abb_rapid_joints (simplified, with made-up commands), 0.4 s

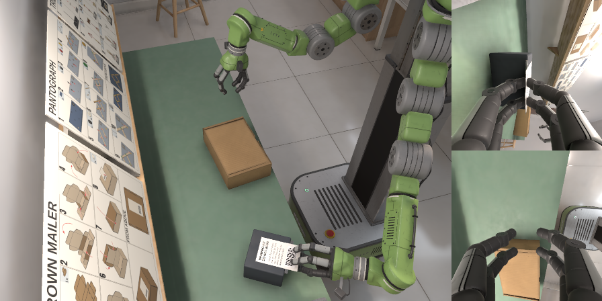R joints 0 -13 64 71 122 145 -62, 517 -196 955, 17 1 -99, -98 -7 -17, 33, tips 18 -24 146, 18 24 146, -18 24 147, -18 -24 147. L joints 59 13 29 27 116 -107 103, 525 451 877, 83 -53 -14, 12 -7 99, 0, tips 18 5 146, 18 -6 146, -18 -6 145, -18 5 145. Torso joints 733. Base. Camera 845 887 1919, -18 -63 -76, -96 29 -1
T_ROB_R: MoveAbsJ [0.1,-13.5,63.5,71.3,122.4,145.4,-61.8], v10, fine, tool0;
T_ROB_R: g_MoveTo 32.8;
T_ROB_R: Set_thumb [18.2,-24.4,146.4];
T_ROB_R: Set_index [18.4,24.4,146.5];
T_ROB_R: Set_middle [-18.4,24.3,146.5];
T_ROB_R: Set_ring [-18.4,-24.3,146.6];
T_ROB_L: MoveAbsJ [58.8,13.5,29.1,26.6,116.5,-107.4,103.4], v10, fine, tool0;
T_ROB_L: g_MoveTo 0.0;
T_ROB_L: Set_thumb [18.4,4.9,146.2];
T_ROB_L: Set_index [18.4,-6.2,145.9];
T_ROB_L: Set_middle [-18.4,-5.9,145.5];
T_ROB_L: Set_ring [-18.4,5.5,145.3];
Set_torso [732.6];
Set_base [0.0,0.0,0.0];

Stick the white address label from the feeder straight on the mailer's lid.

T_ROB_R: MoveAbsJ [-7.1,7.4,55.3,52.9,120.7,146.7,-56.6], v300, fine, tool0;
T_ROB_R: g_MoveTo 15.6;
T_ROB_R: Set_thumb [18.1,-14.4,146.5];
T_ROB_R: Set_index [18.4,15.2,146.6];
T_ROB_R: Set_middle [-18.4,16.0,146.6];
T_ROB_R: Set_ring [-18.4,-16.1,146.7];
T_ROB_L: MoveAbsJ [61.8,12.2,31.3,26.9,117.5,-111.7,106.5], v60, fine, tool0;
T_ROB_L: Set_thumb [18.4,-9.1,139.6];
T_ROB_L: Set_index [18.4,11.4,136.4];
T_ROB_L: Set_middle [-18.4,11.2,136.9];
T_ROB_L: Set_ring [-18.4,-10.5,136.9];
Set_base [-0.1,0.0,0.0];
